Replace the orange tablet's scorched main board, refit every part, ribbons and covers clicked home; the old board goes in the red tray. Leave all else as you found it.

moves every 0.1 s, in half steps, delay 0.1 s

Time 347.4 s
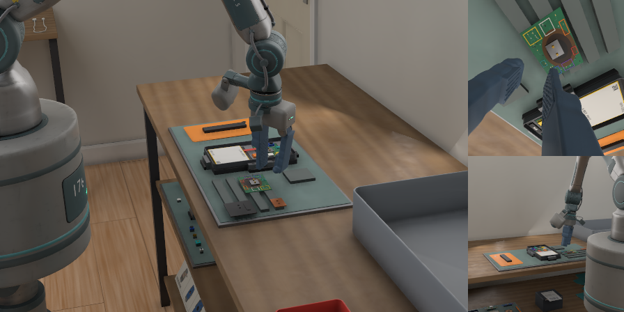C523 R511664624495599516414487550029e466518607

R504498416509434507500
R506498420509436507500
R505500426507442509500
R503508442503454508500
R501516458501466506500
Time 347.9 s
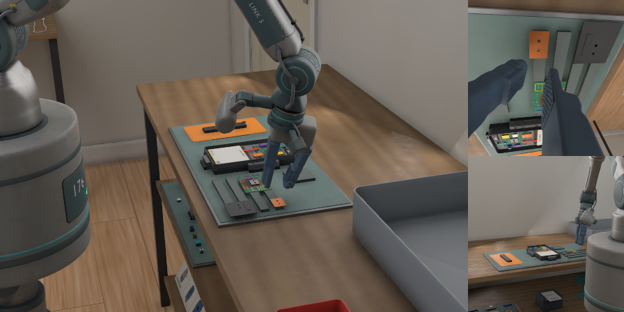C523 R513664603477596518403478491025e471525593

R501518478500482504500
R499516494
R498510502
R498502502500500498500
hold
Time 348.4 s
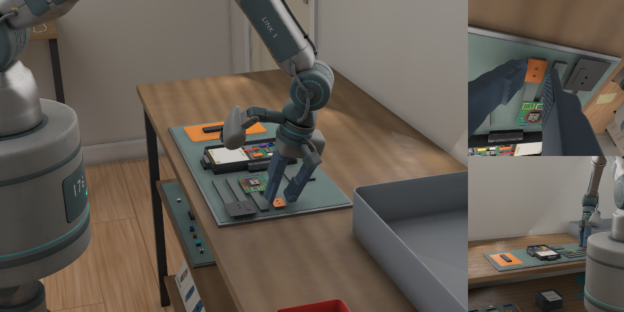C523 R513668597470594514406475475025e475531591

hold
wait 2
R498498502
R498498504
hold
hold
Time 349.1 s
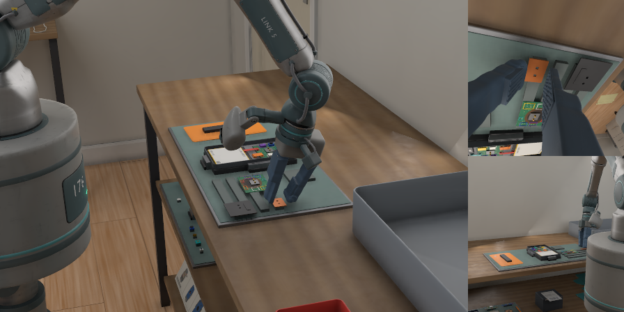C523 R513668597471595515406475475025e475531591

hold
R498506498
R498512498
R498510500
R500504500
hold
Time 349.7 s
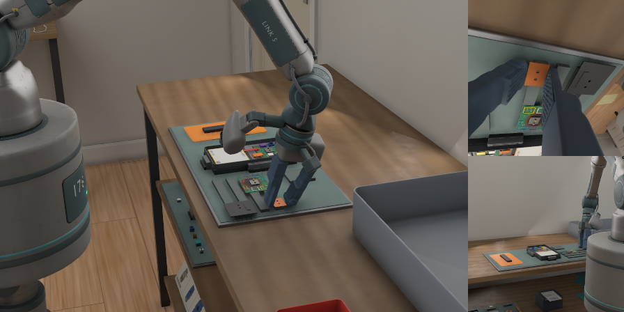C523 R513670597471595515406475475025e475533591

hold
hold
R498498500500500500495
hold
hold
hold
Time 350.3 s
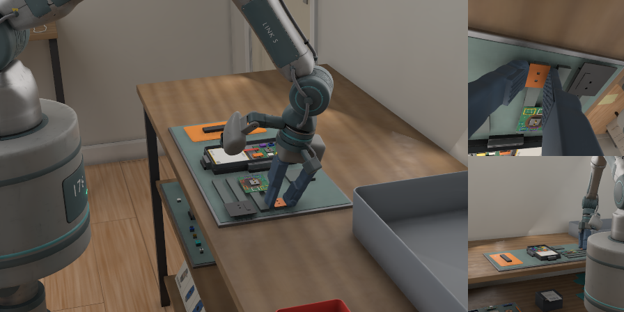C523 R513671597471595515406475475023e476533591

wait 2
R498496500
R498494500
R498492500
R498488500
R498484500
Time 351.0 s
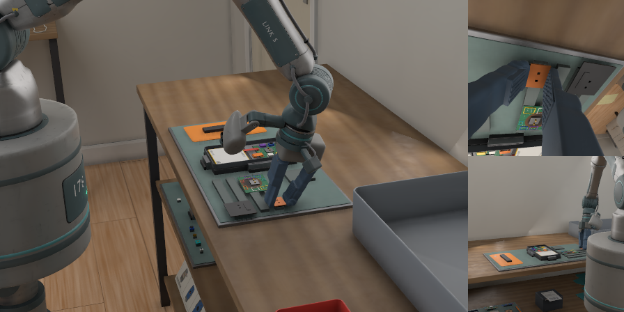C523 R513670597471595515406475475022e475532591

R498480504
R498474518
R497472538
R496480566
R495492586
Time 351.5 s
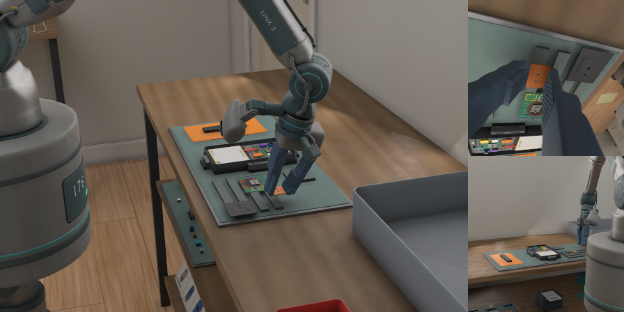C523 R513666600471595515406475475022e473529594

R496498594
R496498594
R496496594
R494498594
R495498592
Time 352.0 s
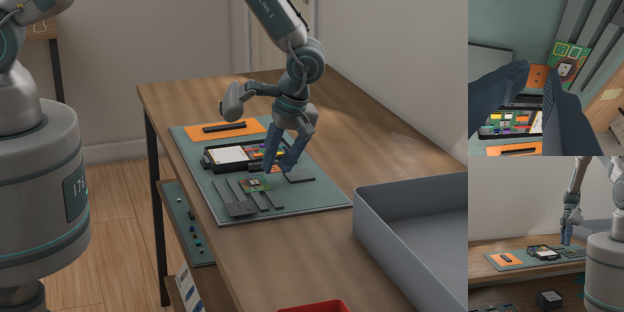C523 R513664623471595514406475475022e472529609

R497498592
R495498590
R496498584
R495498570
R495500554
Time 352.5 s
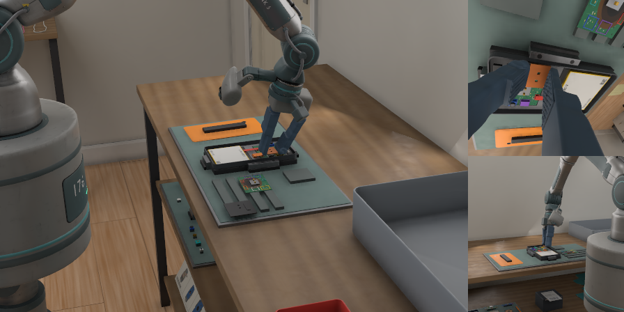C523 R512664649471595514406475475022e471532623

R496506532
R498508514
R500506502
hold
hold
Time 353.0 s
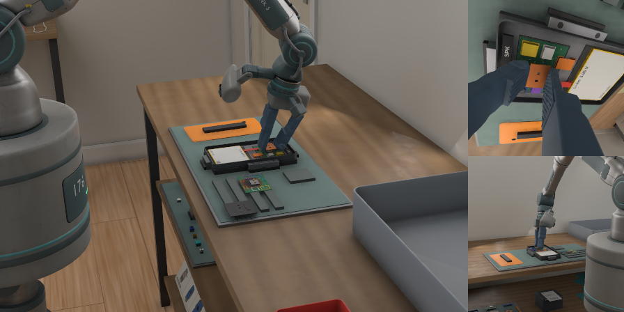C523 R512666659471595514406475475022e471534628

hold
hold
hold
R497496496
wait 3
R498498498498500500500
R498500498494500499500
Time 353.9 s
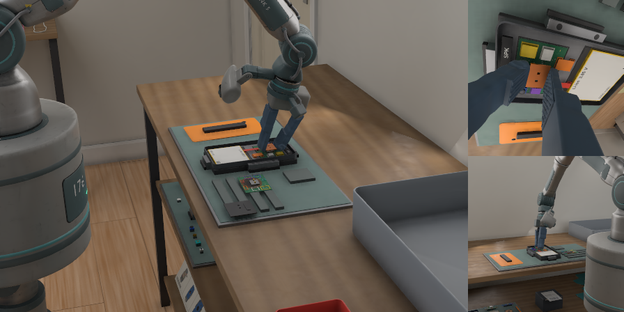C523 R512666659471595515406475475022e471534628

R498500500
hold
hold
R496498498
hold
hold
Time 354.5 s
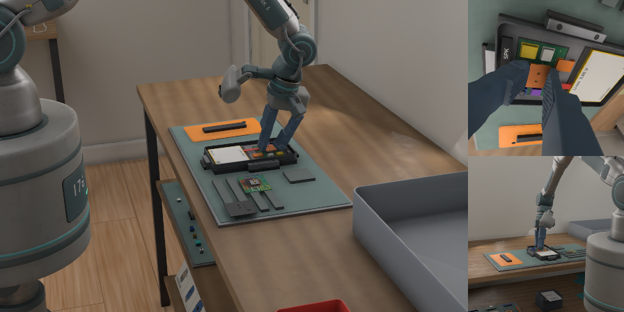C523 R512667659471595512406475476022e470535629

R498500500
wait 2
R498498498
hold
R498498498500500500503
hold
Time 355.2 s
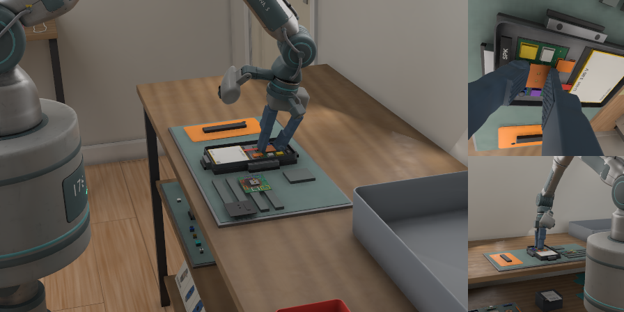C523 R512667659471595512406475476022e470535629

hold
hold
hold
hold
R500496498
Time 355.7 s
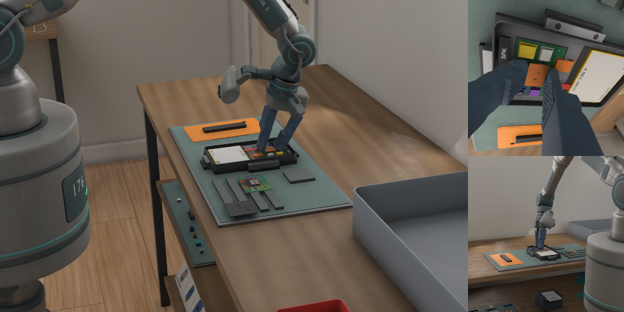C523 R511667659471595512406475476024e470535629

R500492498
R500486498
R500482500
hold
R496494498
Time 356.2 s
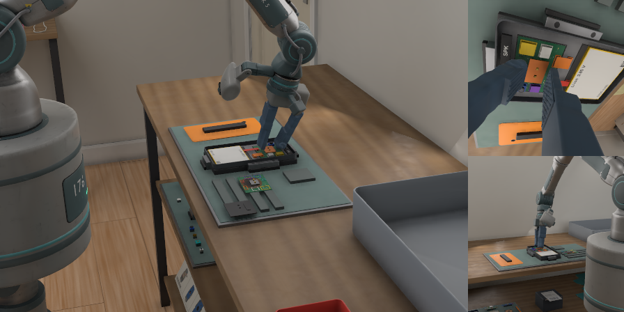C523 R512665659471595512406475476025e470533628

R498496498
hold
R498496498500502498500
R499488496499504496500
R499478490497508496531
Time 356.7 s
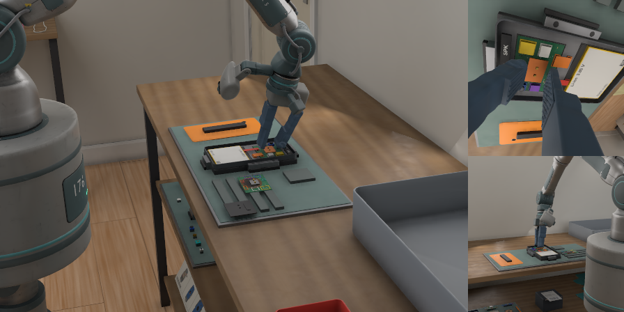C523 R511665659472595512406475477025e469533628

R502472480491520489500
R503472472488528482500
R503474476488526484500
R502482482491520491500
R501490490495510495500
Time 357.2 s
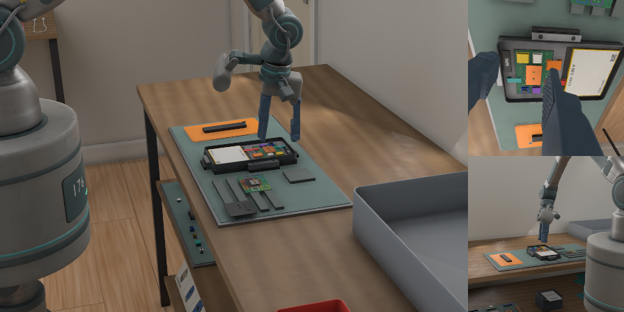C523 R512658654485599508401485498056e464523626

hold
hold
hold
R497498492500508500500
R496500483498520500500
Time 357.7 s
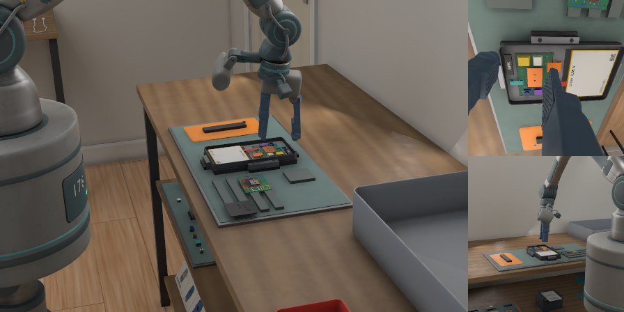C523 R513658653487599507401486501056e463522626

R493500475496534500500
R492500467496546500500
R491500459494558501500
R492500453494568501500
R490500450494572503500
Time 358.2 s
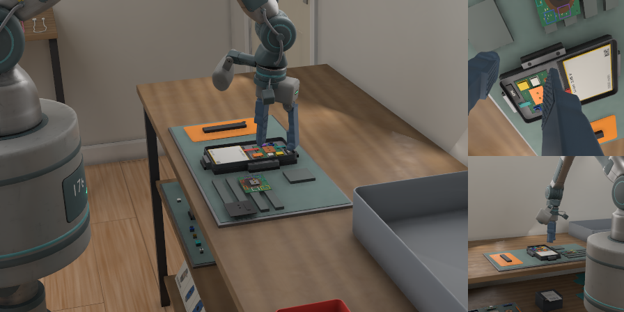C523 R511659645489599508410487542056e463519622

R488500450494572503500
R490502450494572503500
R490502450495572505500
R490502448497570506500
R490502448497570506500
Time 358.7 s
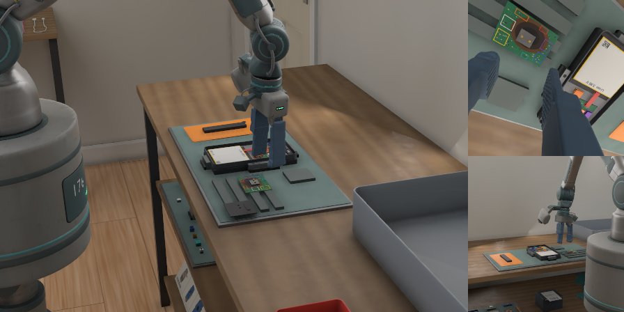C523 R509660631491599509459488590056e463517615

R490502450497572508500
R490500450499572508500
R490500450499570508500
R490502450501570506500
R490502450501570506500
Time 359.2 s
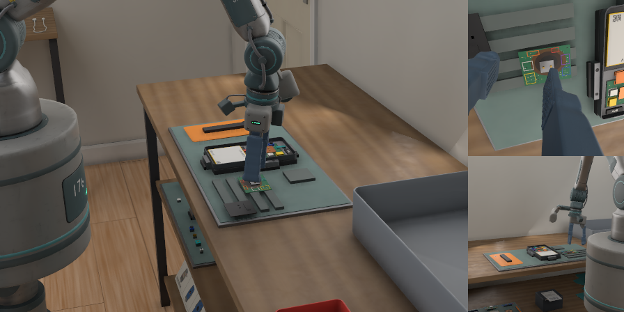C523 R507661618492599514526488596056e463515605

R490502450501572506500
R488502452503572506500
R490502452505570505500
R490504452505566505500
R492506455503562504500
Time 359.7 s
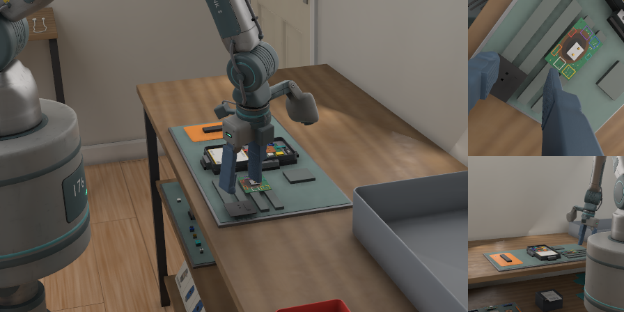C523 R504662605499598522581488557056e463514594

R492514465504552502500
R493522475502536502500
R496524487500518500500
R498518498500506500500
R498508502
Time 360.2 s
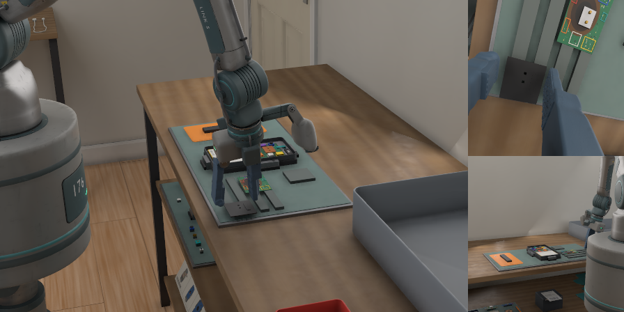C523 R503667598504597524596489525056e464516587

hold
R498498500
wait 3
R498498502
R498500504
hold
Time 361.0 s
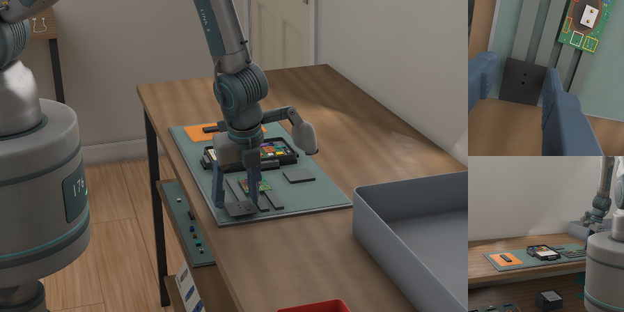C523 R503668598504597524596489525056e465517587

hold
hold
R500504500
R500512498500498500500
R500512498
R500504500
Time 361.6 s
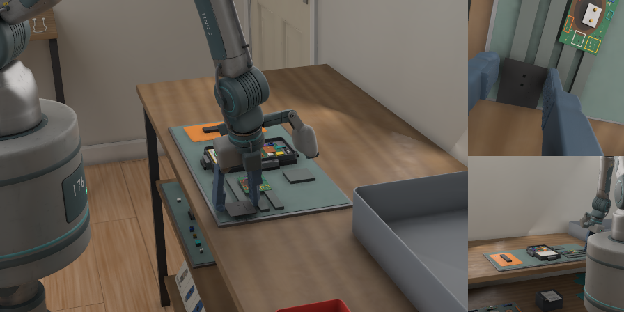C523 R503670598504597524596490526056e466519587

R498500502
hold
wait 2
R496498500
R494498499500500498493
hold
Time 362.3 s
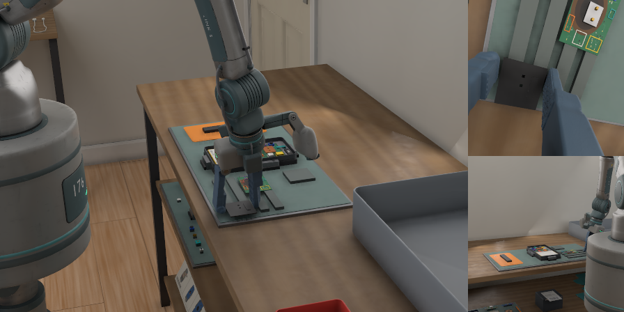C523 R503671598504597524596490526056e467519587

R498498500500500500500
hold
hold
R498496502500500500496
hold
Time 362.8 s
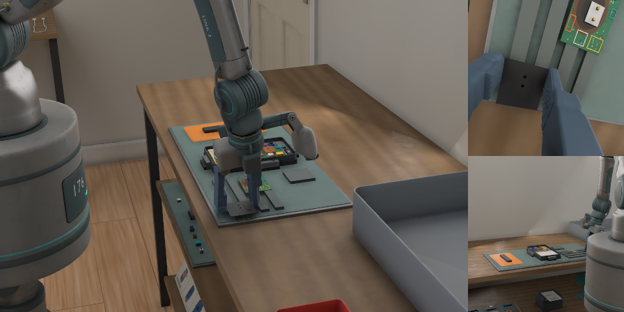C523 R503671598504597524596489526052e467519586

R498498500
hold
hold
hold
R496494501
R496490501
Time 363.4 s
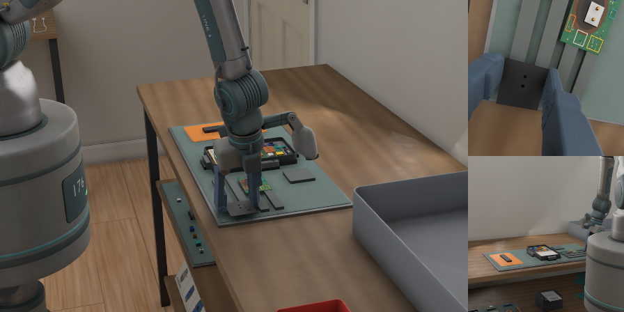C523 R503671598504597524596489526052e467519586

R498484500
R500476502
R504470519
R507470539
R514480562
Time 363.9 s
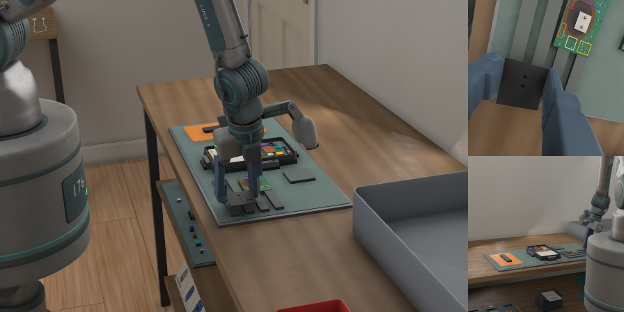C523 R504665600504597524596489526052e464516588

R518490579
R520498585
R520498585
R522496585
R522496585502500498500
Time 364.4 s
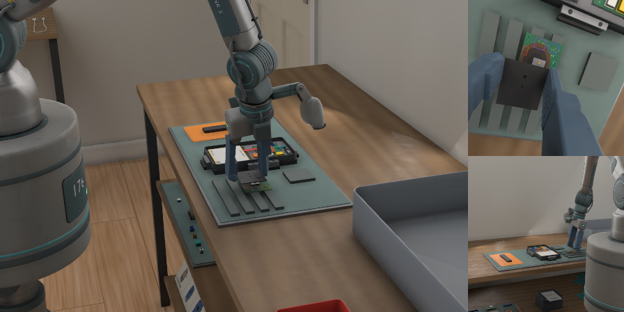C523 R509664622504597524596490526052e464516602

R520498583
R520498583
R520496583
R520496583500502498500
R520498581
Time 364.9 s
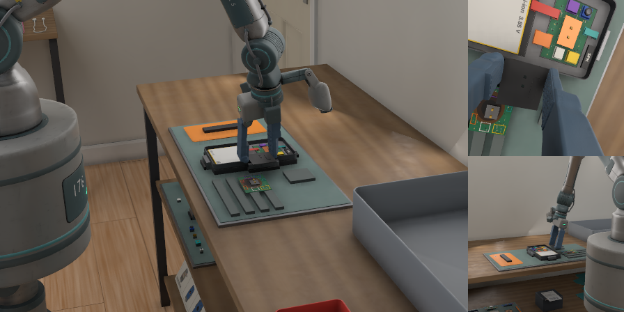C523 R515664645504597524596489526052e464519616

R519498577
R516498564
R512500550
R507506527
R503510510
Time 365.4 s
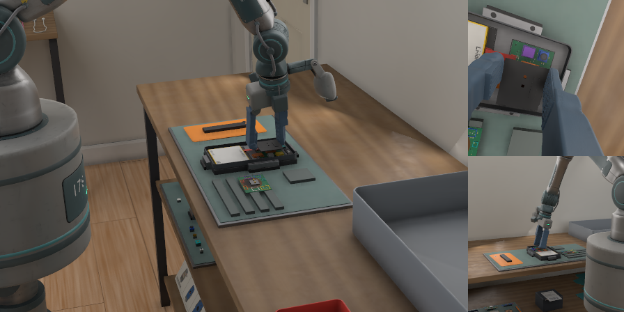C523 R520664662505597523596489525052e464524627

hold
hold
hold
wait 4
R499496496
hold
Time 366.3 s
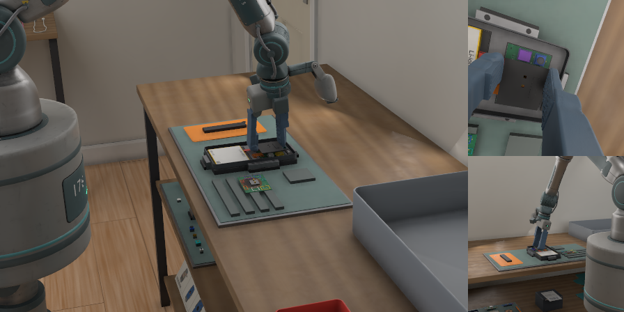C523 R520666664505597524596489525052e465526628

hold
hold
R496500500
R496502500
R498502500
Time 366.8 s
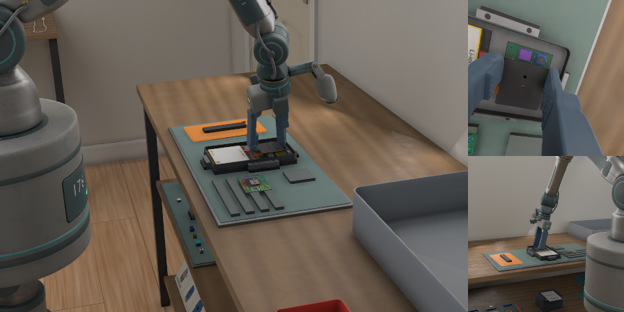C523 R520666663505597524596489525052e465526628

hold
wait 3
R498498500
R498500500
hold
hold
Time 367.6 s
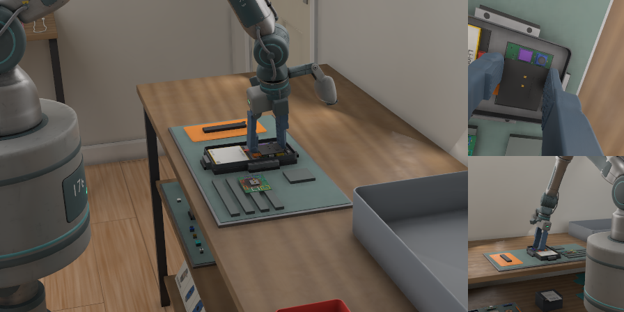C523 R520667663505597524596489525052e466526628

hold
R498498500498502500510
R498498500498502500504
hold
hold
hold
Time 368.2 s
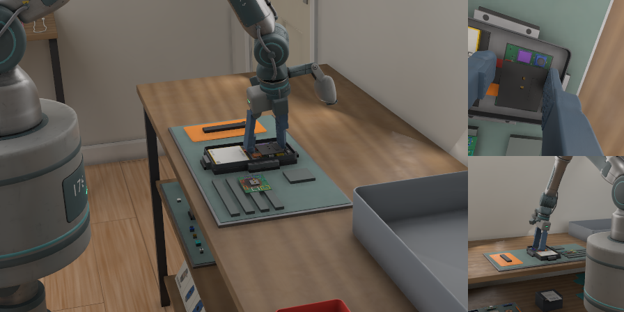C523 R520667664505597523596489525060e465526629

hold
hold
R498494498
R500490498
R498484498
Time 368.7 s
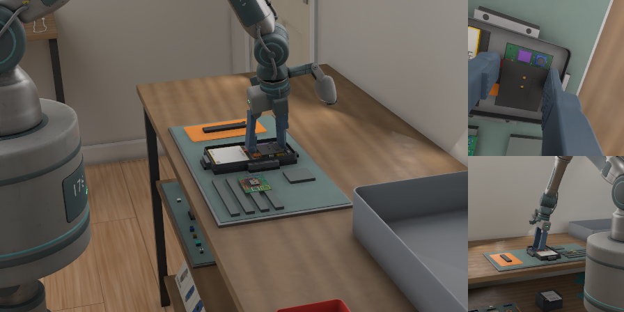C523 R520667664505597523596489525056e465526629

R495482495498500500500
R482488486486500502500
R471496476475502507500
R469498474471502506500
R473500474475500505500
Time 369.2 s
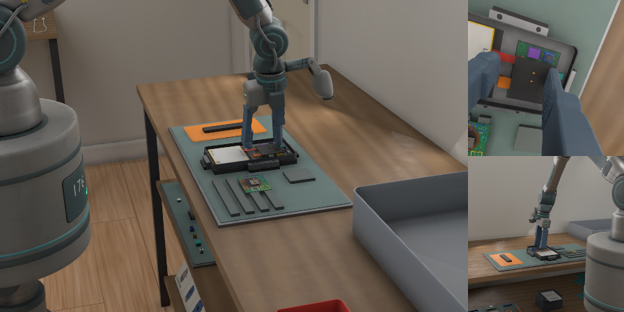C523 R517665661503599513597494525056e463524630

R482500482483500504500
R491502491492500503500
R497500496496500500500
hold
hold
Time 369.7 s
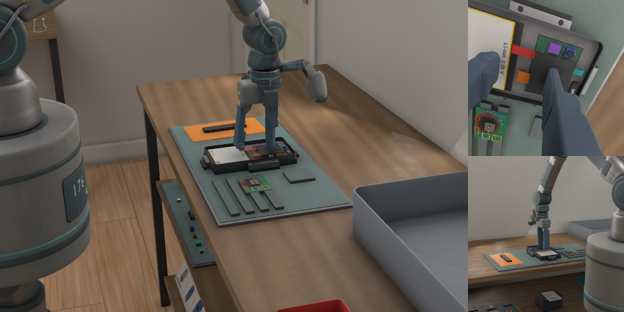C523 R514665657500600500597500525056e462524633

R498498500
hold
hold
R498500498
R498502498
R498504498
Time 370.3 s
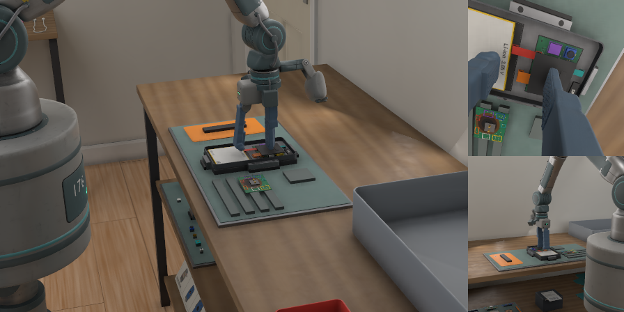C523 R514666657501600499597500525056e462524633

hold
R498500498
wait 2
R496504498
R496508498
R496510498
